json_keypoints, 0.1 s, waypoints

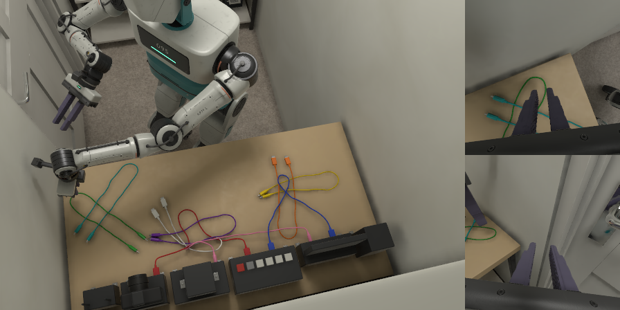R 488 -202 949, 86 -7 -50, -8 -100 0, 28. L 626 -21 905, 10 -14 -98, -82 -57 0, 18. Base. Camera 688 590 2255, -33 -18 -93, -59 81 5
{"right": {"points": [385.0, -193.4, 1009.6, 490.2, -178.3, 949.1, 486.2, -226.0, 949.1]}, "left": {"points": [614.5, -4.4, 1022.9, 610.9, -32.4, 904.7, 642.0, -10.6, 904.7]}, "base": [0.0, 0.0, 0.000]}

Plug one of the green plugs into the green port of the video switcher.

{"right": {"points": [385.4, -194.8, 1011.2, 489.8, -179.6, 949.2, 485.7, -227.3, 949.1]}, "left": {"points": [617.1, -19.6, 988.4, 613.6, -47.5, 870.2, 644.6, -25.7, 870.2]}}
